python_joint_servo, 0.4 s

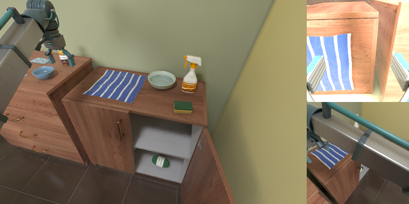R joints -13 108 165 126 0 -108 13, 743 161 1005, 0 0 -100, 0 100 0, 96. Torso joints 506. Base. Camera 180 -399 1360, 74 14 -65, 22 -98 3
arm.servo_j([-0.229, 1.891, 0.165, 0.126, 0.000, -1.892, 0.229])
arm.gripper.move(0.096)
torso.move(0.506)
base.move(0.000, 0.000, 0.000)

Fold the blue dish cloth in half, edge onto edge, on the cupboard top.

arm.servo_j([-0.172, 1.870, 0.160, 0.121, 0.004, -1.870, 0.174])
arm.gripper.move(0.086)
